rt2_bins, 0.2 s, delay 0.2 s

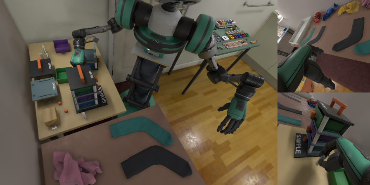R 308 -351 901, 15 26 -96, 95 22 20, 7, tips 15 34 124, 23 55 125, 6 57 125, -10 43 56, -22 42 51. L 381 430 1038, 0 0 -100, -100 0 0, 96, tips 15 12 123, 21 -106 124, 4 -106 126, -13 -107 122, -28 -104 102. Base. Camera 825 50 1599, -60 -5 -80, -32 93 18

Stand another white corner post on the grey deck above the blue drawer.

0 113 125 139 127 133 155 255 128 128 128 128 128 128 128 128 128 128 128 128 128 128 128 128 128 128 128 128 128 0 128 128 128 128 128 128 128 128 128 128 128 128 128 128 128 128 128 128
